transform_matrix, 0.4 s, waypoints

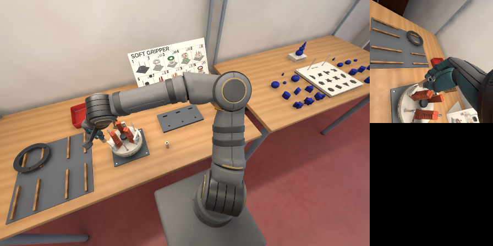R 389 304 193, 0 1 -100, 76 65 1, 7, tips 13 30 105, 20 49 106, 5 50 104. Base. Camera 8 131 662, 55 -23 -80, -38 -93 0
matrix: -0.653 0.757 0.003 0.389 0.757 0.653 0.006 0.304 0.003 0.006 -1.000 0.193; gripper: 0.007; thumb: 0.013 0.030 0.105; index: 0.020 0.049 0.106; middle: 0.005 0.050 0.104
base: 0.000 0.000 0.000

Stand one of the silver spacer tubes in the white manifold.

matrix: -0.546 0.838 0.001 0.442 0.838 0.546 0.000 0.224 -0.001 0.001 -1.000 0.214; gripper: 0.000; thumb: 0.014 0.042 0.101; index: 0.019 0.043 0.103; middle: 0.005 0.045 0.102
